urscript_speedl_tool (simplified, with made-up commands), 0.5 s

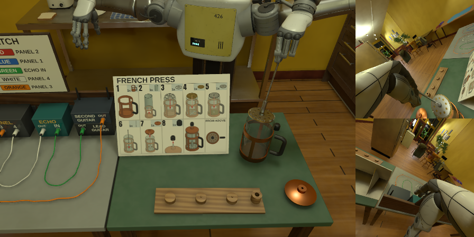R -345 478 1008, 0 100 0, -30 0 -95, 104, tips 9 -10 133, 25 112 135, 7 113 135, -11 113 131. L 296 426 721, -10 97 -21, 52 23 83, 0, tips 18 -42 122, 20 -58 123, 7 -49 68, -11 -47 60. Base. Camera 803, -1 67 74, 100 2 0

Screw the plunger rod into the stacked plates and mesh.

right: speedl(in_tool([0.000, 0.000, 0.000, 0.00, 0.00, 0.00]), a=5)
right: rq_move(0)
right: set_thumb([0.000, 0.000, 0.000])
right: set_index([0.000, 0.000, 0.000])
right: set_middle([0.000, 0.000, 0.000])
right: set_ring([0.000, 0.000, 0.000])
left: speedl(in_tool([0.000, 0.000, 0.000, 0.00, 0.00, 0.00]), a=5)
left: rq_move(255)
left: set_thumb([0.000, 0.000, 0.000])
left: set_index([0.000, 0.000, 0.000])
left: set_middle([0.000, 0.000, 0.000])
left: set_ring([0.000, 0.000, 0.000])
set_base([0.000, 0.000, 0.000])
